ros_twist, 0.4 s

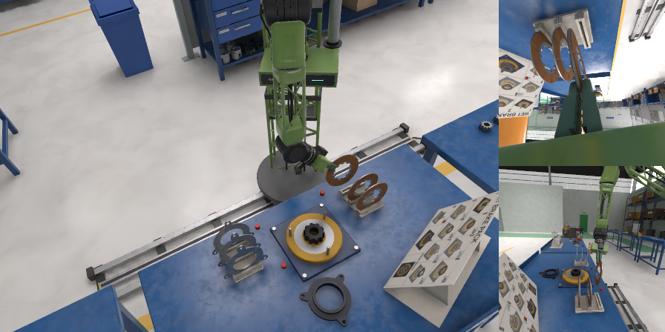R 625 230 196, -30 64 -70, -82 -55 -16, 5. Base. Camera 1537 178 1212, -65 -20 -74, -18 98 -10

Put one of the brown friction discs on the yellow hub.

twist: {linear: {x: 0.098, y: -0.105, z: 0.021}, angular: {x: 0.20, y: -0.65, z: -0.19}}
gripper: {position: 0.000}
cmd_vel: {linear: {x: 0.000, y: 0.000}, angular: {z: 0.000}}
